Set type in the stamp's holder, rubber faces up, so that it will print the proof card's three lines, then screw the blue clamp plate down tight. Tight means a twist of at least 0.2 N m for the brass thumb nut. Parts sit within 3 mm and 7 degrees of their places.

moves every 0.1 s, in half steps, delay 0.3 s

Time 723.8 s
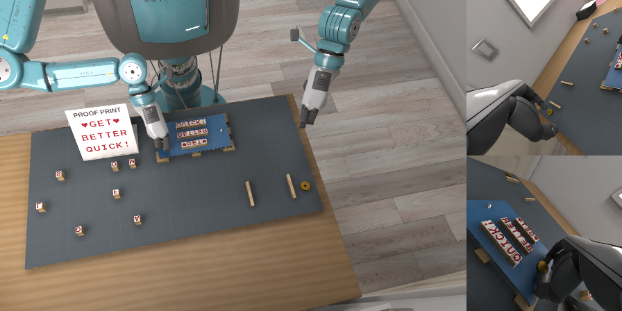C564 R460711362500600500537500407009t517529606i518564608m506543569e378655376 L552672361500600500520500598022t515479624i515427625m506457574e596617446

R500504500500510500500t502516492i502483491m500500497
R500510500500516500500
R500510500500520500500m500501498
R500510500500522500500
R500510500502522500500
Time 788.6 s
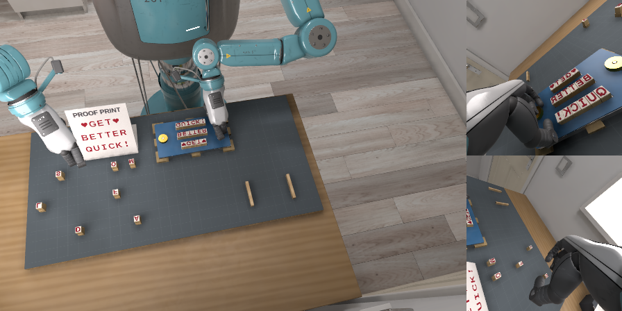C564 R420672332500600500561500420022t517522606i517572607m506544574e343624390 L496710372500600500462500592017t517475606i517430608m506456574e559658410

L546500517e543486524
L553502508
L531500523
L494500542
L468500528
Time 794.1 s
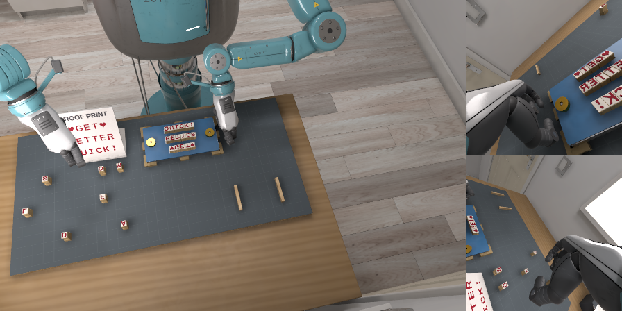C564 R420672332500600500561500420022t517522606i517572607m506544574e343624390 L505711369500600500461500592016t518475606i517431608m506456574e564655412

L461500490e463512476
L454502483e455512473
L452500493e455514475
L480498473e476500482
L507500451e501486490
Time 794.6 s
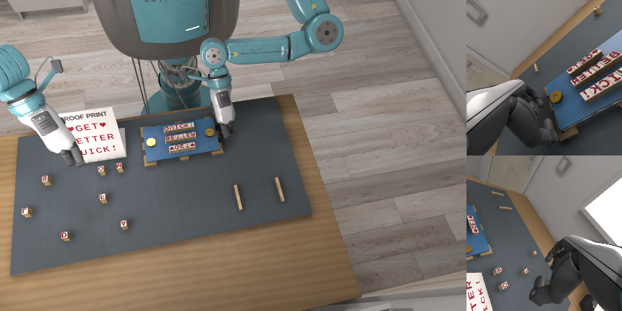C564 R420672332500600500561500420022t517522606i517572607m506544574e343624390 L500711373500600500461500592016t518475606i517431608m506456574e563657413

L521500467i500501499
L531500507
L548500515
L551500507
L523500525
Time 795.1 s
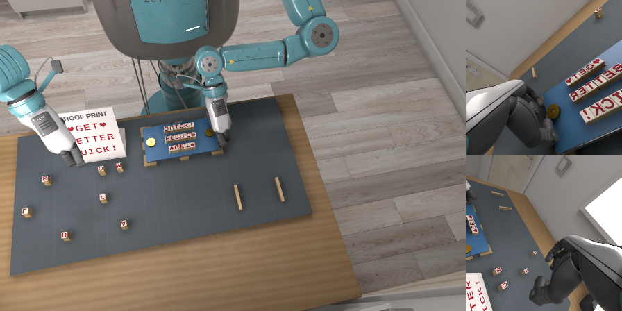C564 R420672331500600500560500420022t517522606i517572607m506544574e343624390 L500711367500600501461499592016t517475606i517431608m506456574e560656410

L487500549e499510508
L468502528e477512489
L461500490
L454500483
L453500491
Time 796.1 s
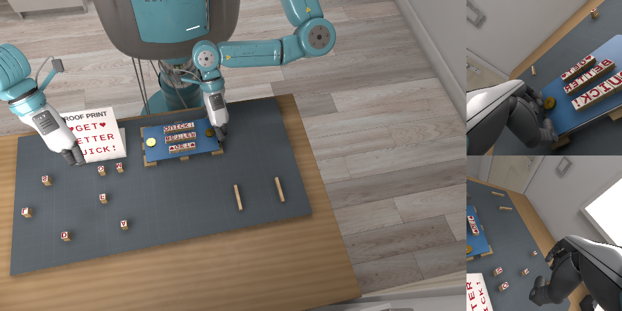C564 R420672332500600500561500420022t517522606i517572607m506544574e343624390 L498711370500600501461500592016t517475606i517431608m506456574e558658410

L507502519
hold
hold
hold
hold
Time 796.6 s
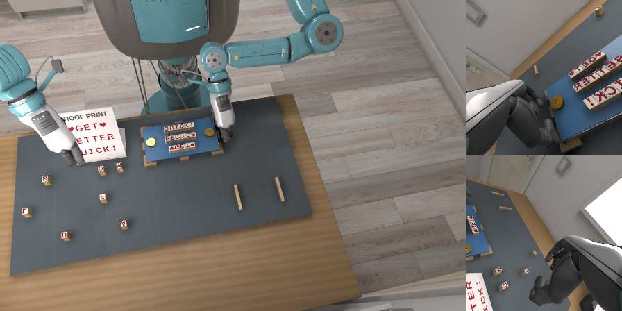C564 R420672332500600500561500420022t517522606i517572607m506544574e343624390 L501711370500600500461500592017t517476607i517431607m506456574e563656412

Lt500495499i500505500
hold
Lt500495500
Li500505500
hold
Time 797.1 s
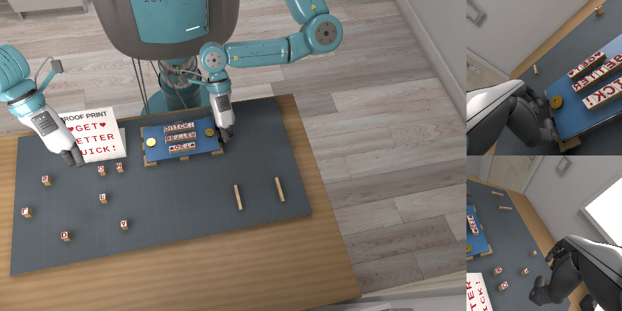C564 R420672332500600500561500420022t517522606i517572607m506544574e343624390 L501711370500600500461500592014t517474606i517433607m506456574e563657412

Lt500498500i500505500
Lt500498500i500505500
Lt500497500i500505500
Lt500497500i500505500
Lt501496500i501505500
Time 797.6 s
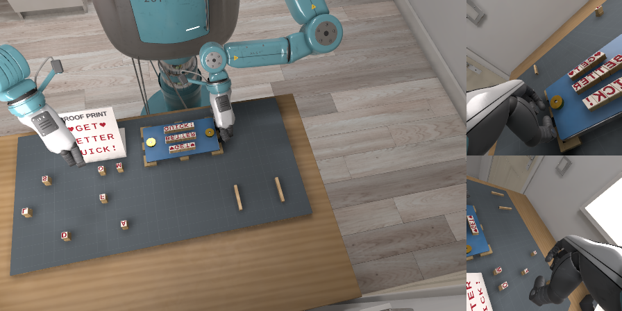C564 R420672332500600500561500420022t517522606i517572607m506544574e343624390 L501711370500600500461500592006t517469607i518440608m506456574e562657412

Li501505500
Lt500497500
Lt500497500i500503500
Lt500497500
Lt500496499
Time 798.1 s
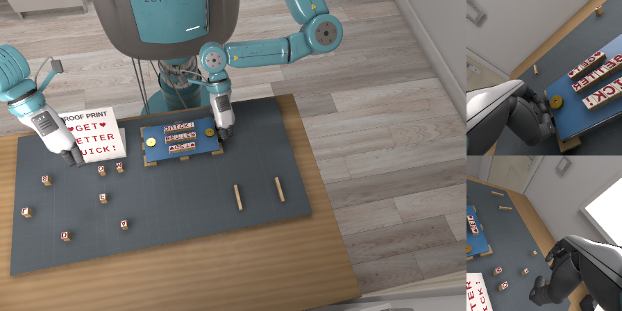C564 R420672332500600500561500420022t517522606i517572607m506544574e343624390 L501711370500600500461500592000t518464607i519447608m506456574e562657412

Lt500495499
Lt500499499i500501499
Lt500498498i501503498m500500498
Lm500500497
Lt500498499
L500494500t500502501i499497500
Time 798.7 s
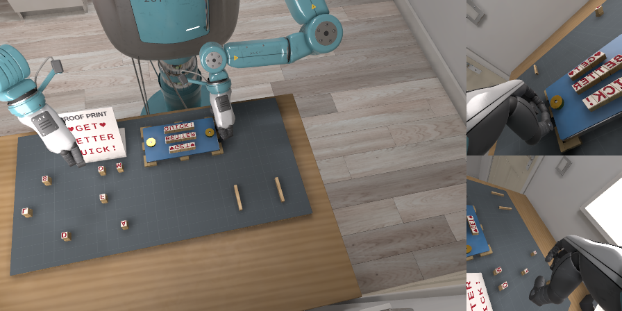C564 R420672332500600500561500420022t517522606i517572607m506544574e343624390 L501711370500600500461500592000t518461607i519448608m506456574e563657412

L500488500t500509501i499488500m500500501
L502482500t499514500i498484500m500500502
L500482500t500512501i498486500
L494488497500504500500m500500502
L489494494500510500500t500503500
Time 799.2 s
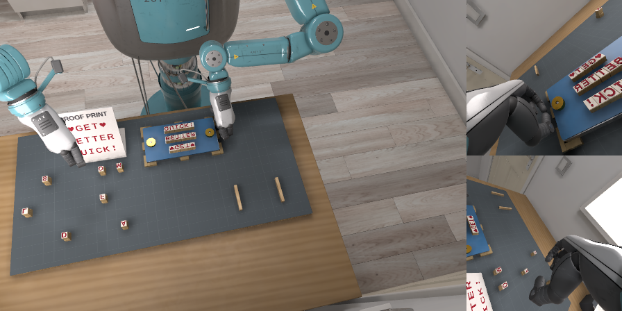C564 R420672332500600500561500420022t517522606i517572607m506544574e343624390 L501709370500600500461500592001t517465607i519442608m506456572e563656412

L483496491500516500500
L477496489500522500500i500499500
L473496488500524500500
L475496488500522500500
L481496491500518500500e497486490
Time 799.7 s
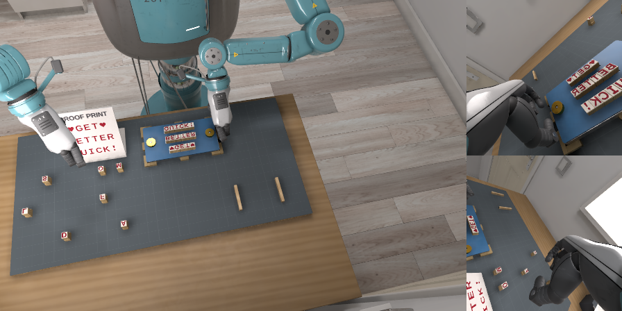C564 R420672332500600500561500420022t517522606i517572607m506544574e343624390 L499707369500600500469500595016t517475607i517432608m506456574e563655411

L485498494500514500500
L492502497500508500500
hold
L500502500
hold
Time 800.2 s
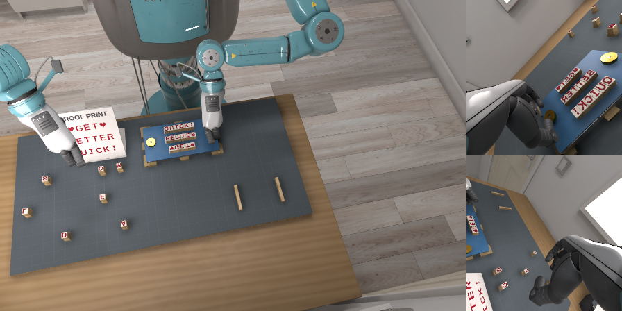C564 R420672332500600500561500420022t517522606i517572607m506544574e343623390 L493706367501600500486500599017t517475607i517431608m506456574e561652408

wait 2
L502508500
L502514502
L502518502
L500516502
L499510506
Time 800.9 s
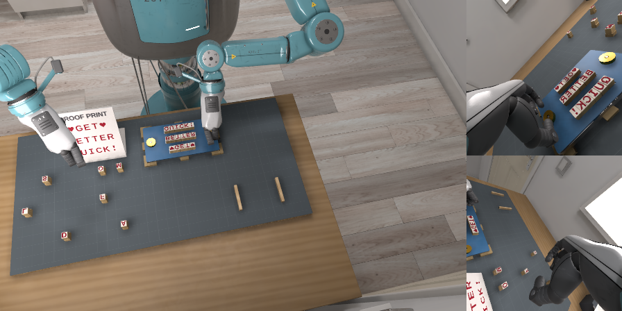C564 R420672332500600500561500420022t517522606i517572607m506544574e343623390 L493707367500600500486500599017t517475607i517431608m506456574e561653408

L494504513
L477500521
L461500519
L472502486i500503499e474502482
L497502451e490486482
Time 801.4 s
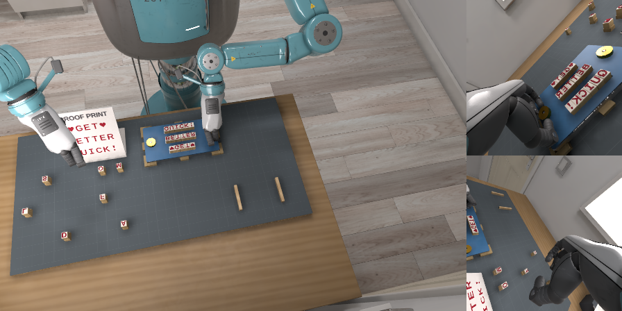C564 R420672332500600500561500420022t517522606i517572607m506544574e343623390 L493710368500600500486500599017t517475607i517430608m506456574e561654409

L523500465e516484498
L536498501
L528498514
L515500506
Lt497498499
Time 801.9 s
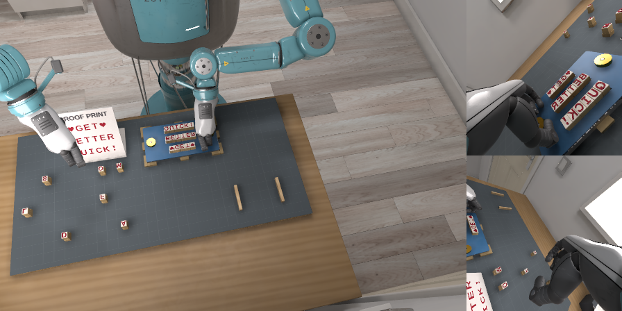C564 R420672332500600500561500420022t517522606i517572607m506544574e343623390 L490710364501600501486500599017t517476607i517431608m506456574e558654406

hold
Lt497497499
hold
Lt498497499
hold
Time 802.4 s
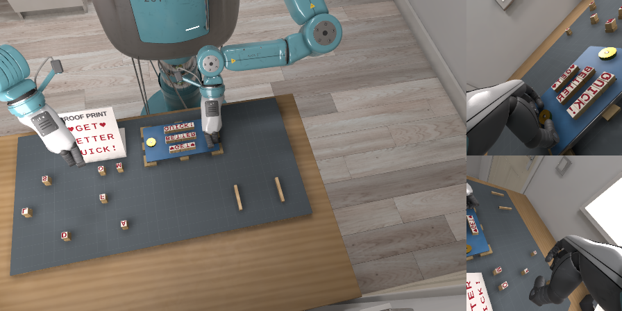C564 R420672332500600500561500420022t517522606i517572607m506544574e343624390 L493710366500600500486500599018t518477607i517431608m506456574e561654409

hold
L518500490t499497499
L537500481
L536500499t499496498
L517500535
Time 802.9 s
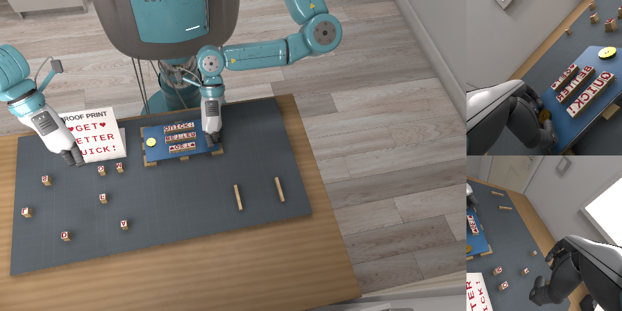C564 R420672332500600500561500420022t517522606i517572607m506544574e343624390 L493710366500600500486500599017t517476607i517431608m506456574e561654409

L486502544t501498499e499510506
L466498511t501501501e476508484
L467500487500500500500t501502501e471504478
L477500489e484504488
L492500499
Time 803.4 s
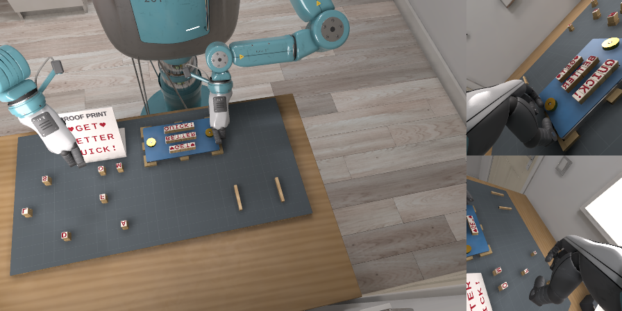C564 R420672332500600500561500420022t517522606i517572607m506544574e343624390 L497710370500600500486500599014t516473605i517431608m506456574e565654412

hold
hold
Li500503499
L495500503
L478500511
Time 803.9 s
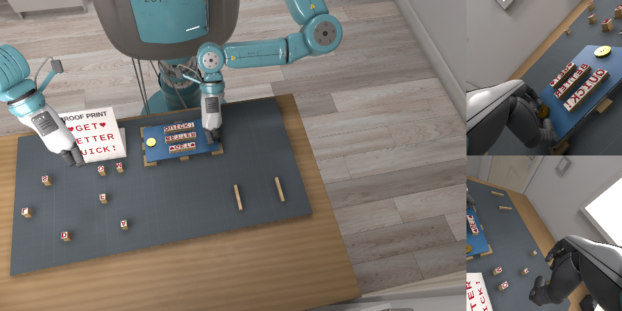C564 R420672332500600500561500420022t517522606i517572607m506544574e343624390 L493710369500600500486500599017t517475606i517430608m506456574e561655409

L462500515
L472500484i501504499
L497502453
L525500465i500499500e516482498
L541500498
L550498503
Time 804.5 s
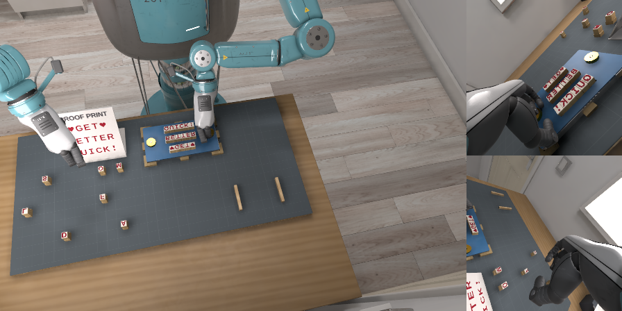C564 R420672332500600500561500420022t517522606i517572607m506544574e343624390 L488710369500600500486500599016t517475606i517432607m506456574e557656407

L555500494
L538502514t495498499
L508502540t496497498
L475502533e488510496
L459498502t500499500
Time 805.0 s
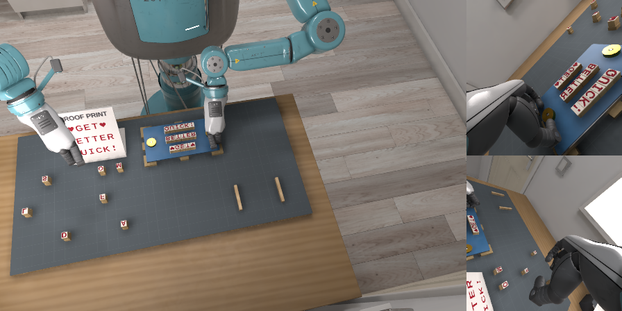C564 R420672332500600500561500420022t517522606i517572607m506544574e343624390 L497710366500600501487499599019t520478608i517431607m506456574e564653410

L450500497t501500500
L446500508i500502500
L468500483i501504499
L499502451
L525500465i500501500e516482498
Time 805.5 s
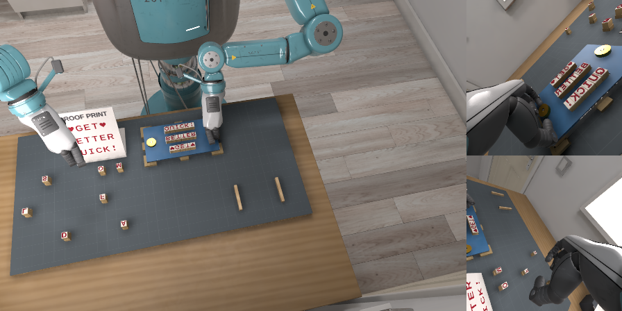C564 R420672332500600500561500420022t517522606i517572607m506544574e343624390 L492710369500600500486500599018t516475606i517428608m506456574e560655409

L536500501
L525500520i500499500
L514500516
Lt498499500
hold
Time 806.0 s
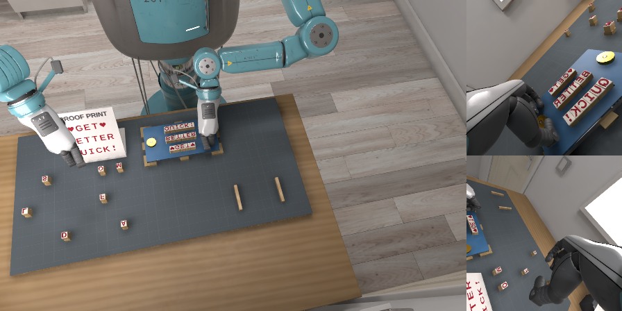C564 R420672332500600500561500420022t517522606i517572607m506544574e343623390 L492710365500600500486500599017t519476606i517432608m506456574e559654408

hold
hold
hold
L499500506
L496500514
L477500521
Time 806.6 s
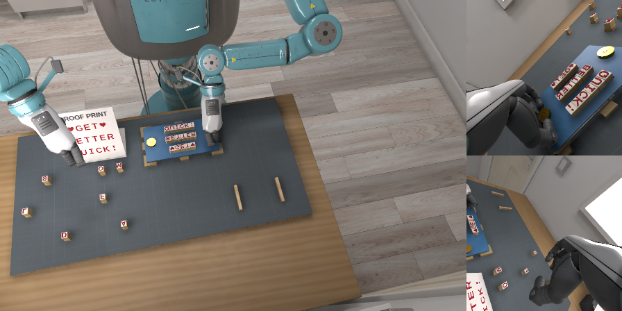C564 R420672332500600500561500420022t517522606i517572607m506544574e343624390 L493710367500600500486500599017t517475606i517431607m506456574e561654409

L461502519
L472502486
L499500451i500503500e490486482
L524500463
L539500498
